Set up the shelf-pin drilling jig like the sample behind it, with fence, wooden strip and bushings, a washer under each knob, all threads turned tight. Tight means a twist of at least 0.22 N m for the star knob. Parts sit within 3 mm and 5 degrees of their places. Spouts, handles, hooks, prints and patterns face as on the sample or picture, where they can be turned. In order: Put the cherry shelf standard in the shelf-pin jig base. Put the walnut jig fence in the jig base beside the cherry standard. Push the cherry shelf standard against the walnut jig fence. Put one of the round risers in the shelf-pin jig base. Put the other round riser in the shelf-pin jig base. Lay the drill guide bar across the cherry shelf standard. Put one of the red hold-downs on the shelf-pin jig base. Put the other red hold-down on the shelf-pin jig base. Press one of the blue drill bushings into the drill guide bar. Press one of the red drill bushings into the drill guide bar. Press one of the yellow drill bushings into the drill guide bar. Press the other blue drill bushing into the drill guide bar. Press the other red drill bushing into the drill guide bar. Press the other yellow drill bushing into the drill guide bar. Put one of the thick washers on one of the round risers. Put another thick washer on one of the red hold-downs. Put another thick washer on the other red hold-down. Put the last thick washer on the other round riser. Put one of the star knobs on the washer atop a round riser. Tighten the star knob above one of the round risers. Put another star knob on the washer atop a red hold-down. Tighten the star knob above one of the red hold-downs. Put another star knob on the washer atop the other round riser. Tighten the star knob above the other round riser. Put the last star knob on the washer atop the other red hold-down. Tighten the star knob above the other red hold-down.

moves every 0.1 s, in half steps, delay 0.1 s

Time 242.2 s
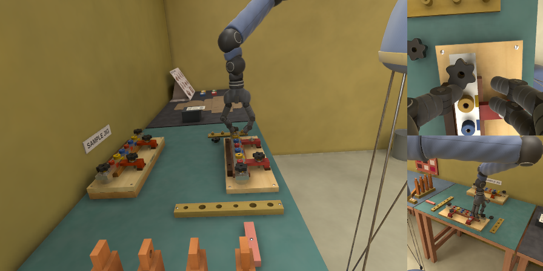C521 R527583488500600501598500483041t500468676i515530678m485531678e589444560

R522498551500494500500
R535498538500494500500
R544498518502494501500t500503499
R548496496502494501500t500505499
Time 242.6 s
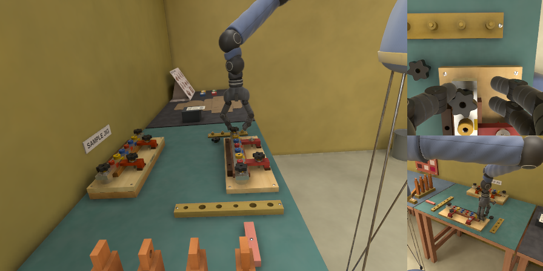C521 R531584498500600500599500487045t500463678i515530678m485531678e597444564

R543496475500492500500
R533498457500492500500t500506498e496500501
R514498443500490500500t500504499
R490498445501490498500
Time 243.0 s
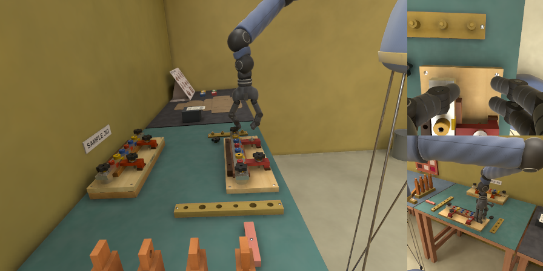C521 R540584495499600501600501491039t500469676i515530678m485531678e601444565

R473498456501492498500
R461500473500492500500t500498501
R457498495498492499500t500496501
R459498515498492499500t500495501
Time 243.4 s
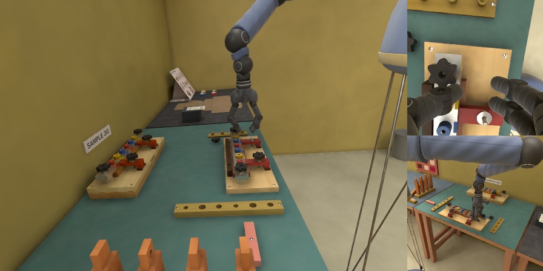C521 R534584486500600501600500498036t500472676i515530678m485531678e590445560

R469496533500492500500t500494501e507492505
R482498551502494501500t500495501e522492510
R500498553501494503500e541496517
R518498549500494500500e549496522
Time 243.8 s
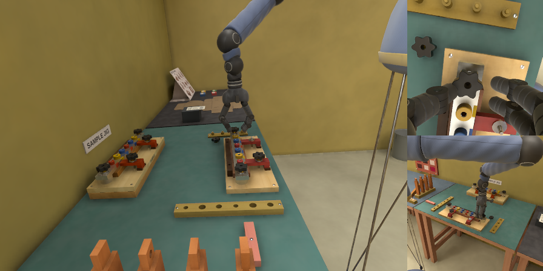C521 R527584492500600501600500504043t500465677i515530678m485531678e590443561

R534496536500494500500t500503500
R547496517502494501500
R551498495502492501500t500505499
R547498475500492500500t500506499
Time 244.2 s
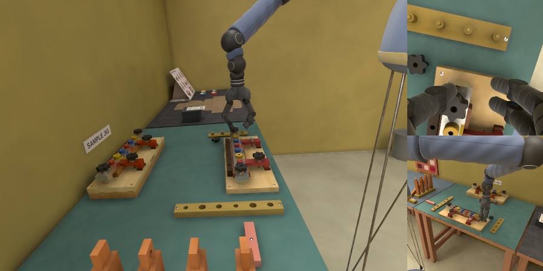C521 R533584500499600501600501508045t500463678i515530678m485531678e600443565

R536498453499492497500t500507498
R514498443501490498500
R489498447501490498500e452500485
R471500458500490500500e449496482
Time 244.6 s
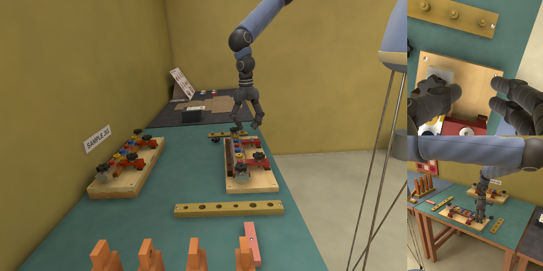C521 R540584493499600501599501513037t500471676i515530678m485531678e600444564

R473498473t500497501e469502487
R490498488t500496501e489500496
Rt500495502e502502501
Rt500495502
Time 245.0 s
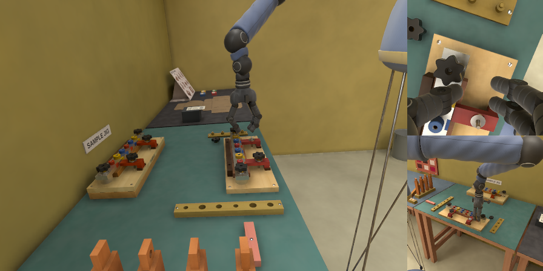C521 R535584487499600501598500518036t500472675i515530678m485531678e592443561

Rt500495502
R496496499t500495501
R480498501500498500500
R465498509500494500500
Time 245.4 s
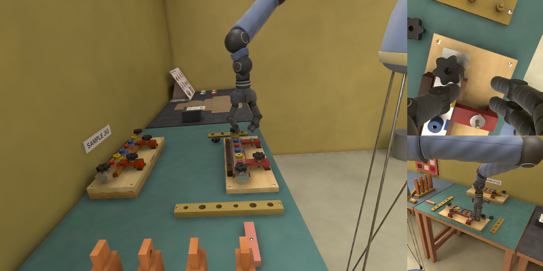C521 R535584487499600501598501518040t500468677i515530678m485531678e591444561

R461498524500492500500
R469496540500494500500
R487496548500494500500
R503496550502494501500t500501500
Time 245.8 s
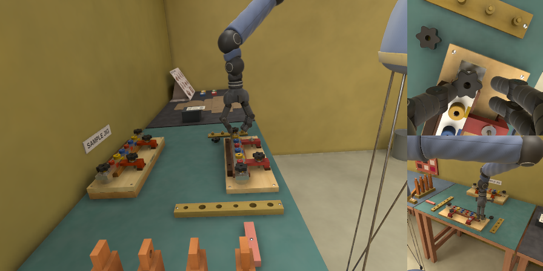C521 R528584492500600500597500523044t500464677i515530678m485531678e591443561

R523498542502494501500t500503499e541494517
R538498529500494500500t500504499
R546496508500492500500t500505499
R551496489500492500500t500506499
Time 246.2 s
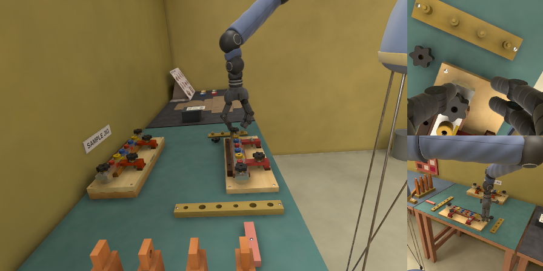C521 R531584501500600500596500528045t500463677i515530678m485531678e599442564

R545498465500490500500t500507499
R529498449500490500500t500504499
R505498444501490498500
R484500450501492498500t500499500e447500481
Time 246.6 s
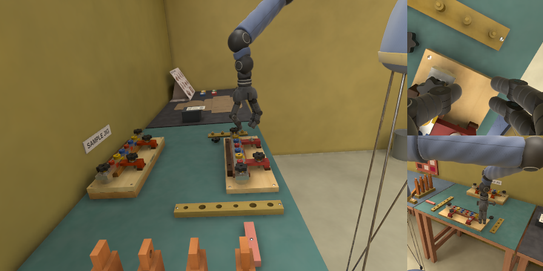C521 R540584496499600501594501533037t500471676i515530678m485531678e600443564

R469500463500492500500t500497501
R460498481500492500500t500496501
R456496503500492500500t500495501
R456496520500494500500t500494501
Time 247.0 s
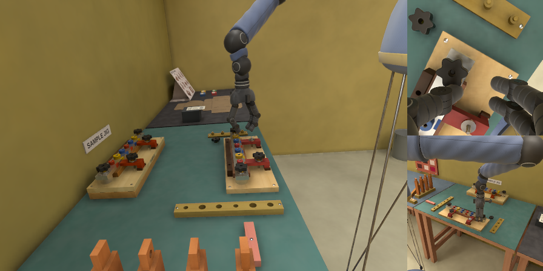C521 R533584489500600501592500539036t500472675i515530678m485531678e591443561

R465498532500496500500t500495501
R480498527i500499500m500498500
R488498509t500505499i500497499
R491498490t500512497i500493498m500493498
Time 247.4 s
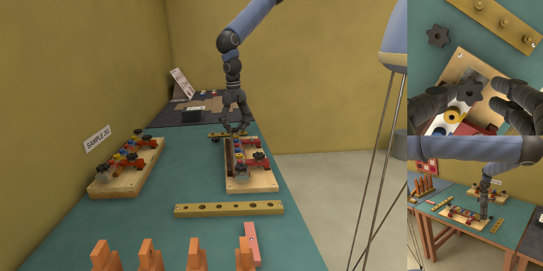C521 R527585494500600500591500542043t500464677i515530678m485530678e591443561

R495498485t500517495i500489497m500490497
R499500491t500518495i500488497m500488497
Rt500511497i500492498m500491498
Rt500513496i500488497m500488497
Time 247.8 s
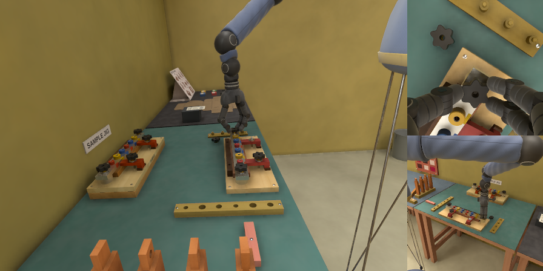C521 R525585493500600501591500542029t500474675i515525676m485526676e588443560

Rt500514496m500487497
Rt500515495i500487497
R503498497502504501500t500516495m500487497
R501498496502530501500e501500503
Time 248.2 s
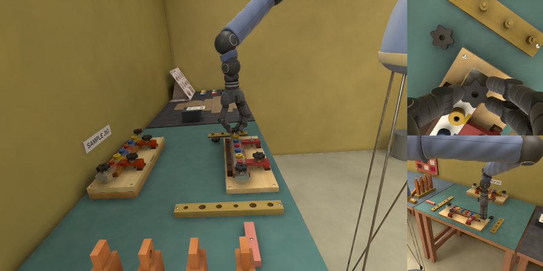C521 R525585493500600501591500542028t500474675i515524677m485525677e589443560

R501500496500558500500
R501500496499574502500
R503498497499578502500t500513496i500489497m500488497e513514505
R503500497500578500500t500515495i500487496m500487496
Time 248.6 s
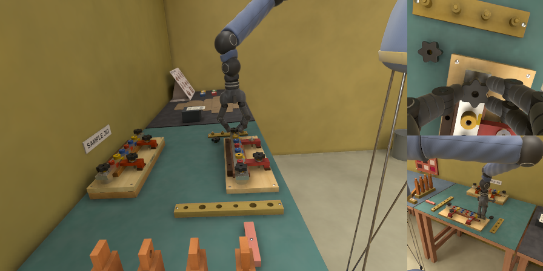C521 R525585493500600501600500500028t500474675i515524677m485525677e589444560

R501500496500578500500
R501500496502578501500t500516494i500488496e507510505
R501500498501578503500
R501498498500580500500
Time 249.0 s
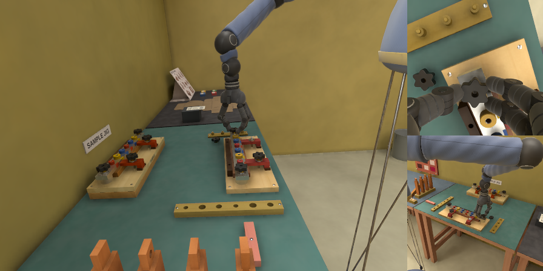C521 R525585493500600501584501445027t500474675i515523677m485524677e590446560

R501498498500580500500e508512503
R501500498502578501500
R501498498501576503500e509510503
R501496498500488500500
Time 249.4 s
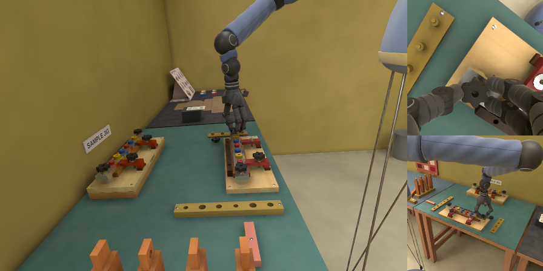C521 R525585493500600501540501408028t500474675i515524677m485524677e591448561

hold
hold
hold
hold
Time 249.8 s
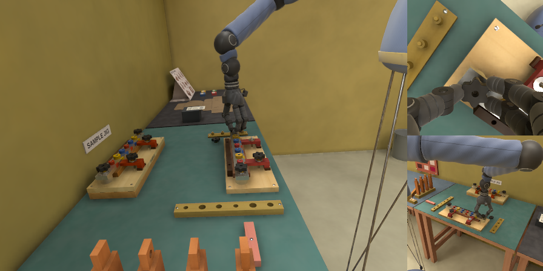C521 R525585493500600501550500414027t500474675i515524677m485524677e591448561

R503496499500522500500
R503496499502544501500
R503498499502534501500
Re500498500
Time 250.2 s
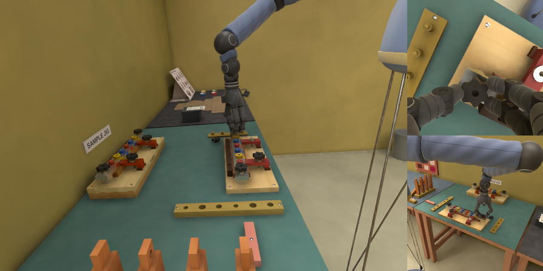C521 R525585493500600501533501406027t500474675i515524677m485523677e592449561

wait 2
R503496497t500512496i500489497m500492497
Rt500504499i500496499m500497499
R503494499t500499500i500501500m500501500
Rt500498500i500502500m500502500
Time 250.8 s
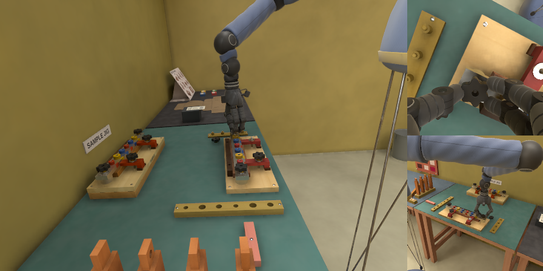C521 R525585493500600501532501405028t500474676i515525677m485523677e591449561

hold
hold
R503480497500500500500
R498462499
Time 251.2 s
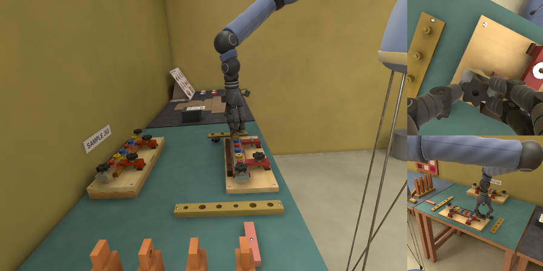C521 R525584493500600501531501405033t500471676i515527677m485526677e592449561

R474452512500504500500
R448458521500512500500i500501500m500502500
R430488530500518500500t500499501m500502501e477494492
R424520534500520500500i500502501m500503501e467506486
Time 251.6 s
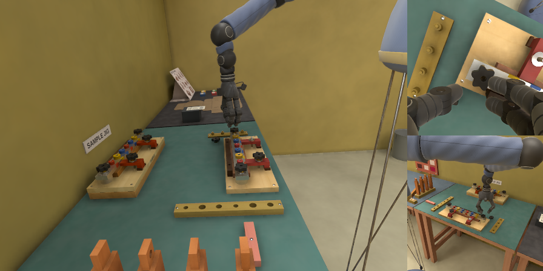C521 R520576496500600501527501404033t500471676i515527677m485526677e592445561

R433546531500518500500t500498501e466522483
R451558523499514502500e466530481
R477556511501508503500
R493540502
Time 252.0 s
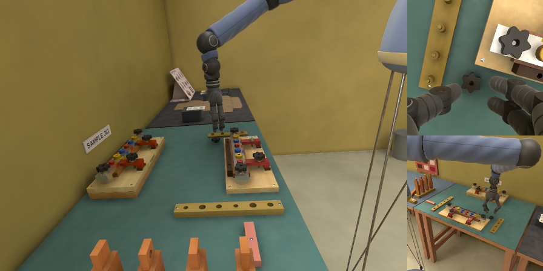C521 R505585502501600500514500401036t500470677i515529678m485528678e584448557

R501518498
hold
hold
R501508498500502500500
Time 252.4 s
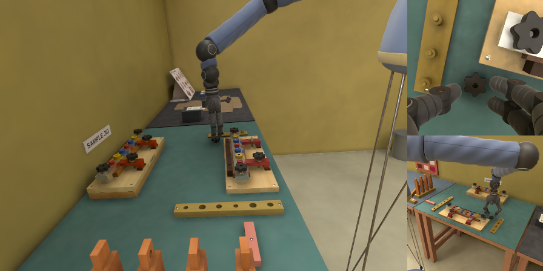C521 R504591503500600500513500401037t500470677i515529678m485529678e582451556

R501520498
R501526498
R503526499
R503520497
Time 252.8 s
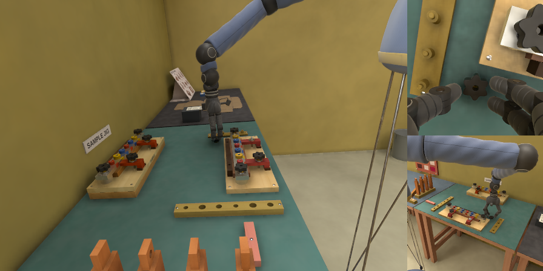C521 R504595503500600500512500401037t500470677i515529678m485529678e581454556

R501512496499502502500t500504500i500496500m500496500
R501506496t500505500i500495500m500495500
Rt500505500i500495500
Rt500501500i500499500m500499500
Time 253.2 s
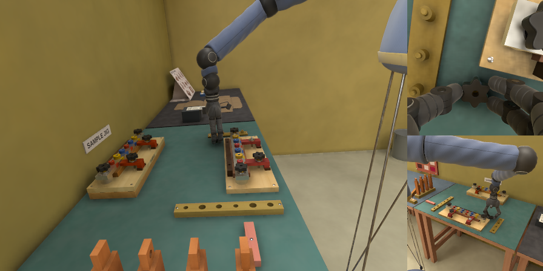C521 R504599503499600500512500401031t500473677i515526678m485526678e581456555

Rt500506498i500496499m500496499
Rt500512496i500491497m500492497
Rt500516494i500488496m500488496
R503496499i500488496
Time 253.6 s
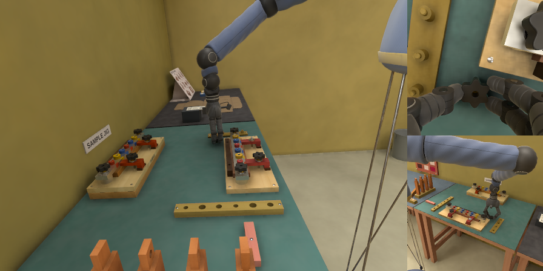C521 R504599503499600500512500401028t500474676i515525678m485525678e581456555

R503482499t500515495i500487496m500488497
R504462495500498500500
R510434489500488500500e515464512
R522416480500474500500m500488496
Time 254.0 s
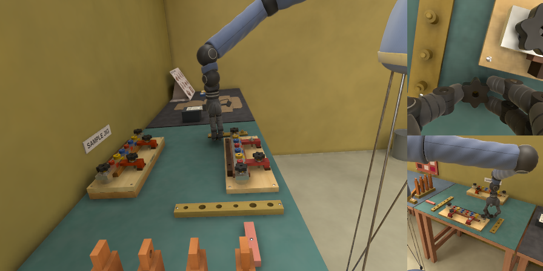C521 R504594503499600500513500401027t500475676i515525678m485524678e582454556

R534414470500456500500
R547426459500440500500
R550444454501434498500e512472507
R551460453499432497500e509474505
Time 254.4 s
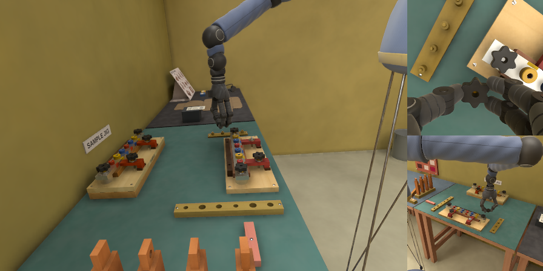C521 R512577496498600500547500412027t500475676i515525678m485524678e587445559

R551474453499430497500
R553484453499432497500
R553488453501432498500
R553494453501432498500e494496500
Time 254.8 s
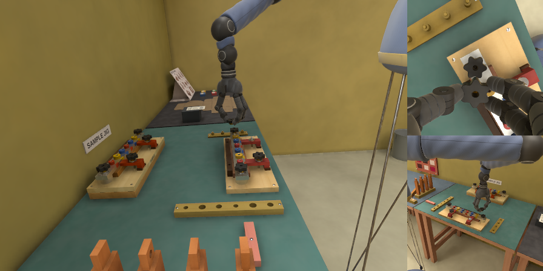C521 R523572486500600499585500447027t500475676i515525678m485524678e589441560

R552502455501432498500e491498497
R550508454499434497500e491504497
R550518454499434497500e487510495
R547524458499438497500
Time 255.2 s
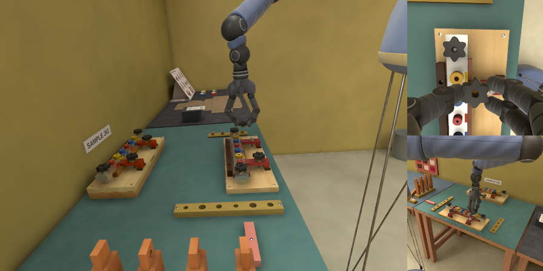C521 R534574477501600500600499495027t500475676i515525678m485524678e586441559

R534530470500456500500
R522530480500474500500
R512520490500488500500
hold
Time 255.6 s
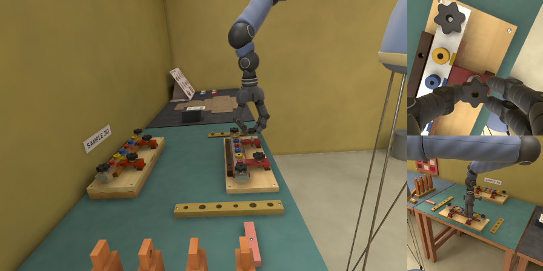C521 R541581471502600501597498525027t500475676i515525678m485524678e582445557

hold
hold
R501498498
R500502500499500497500
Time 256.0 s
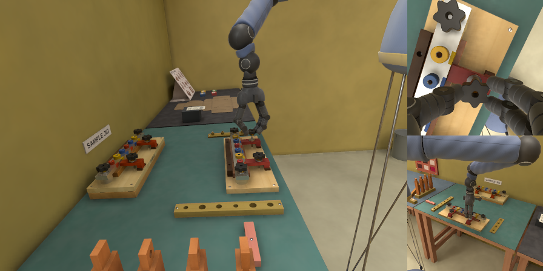C521 R541581471501600500597499525027t500475676i515525678m485524678e582445557

R500504500
R499506497499500497500
R501506496
R501506498
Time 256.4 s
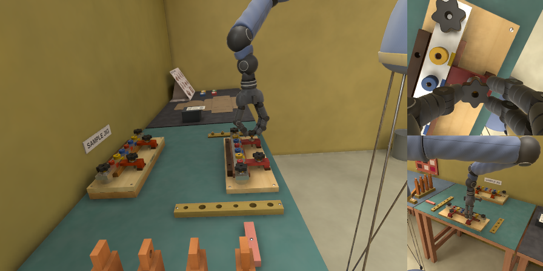C521 R540583472503600499597497525027t500475676i515525678m485524678e582446556

R501508498
R501508496
R501504496
R501500498
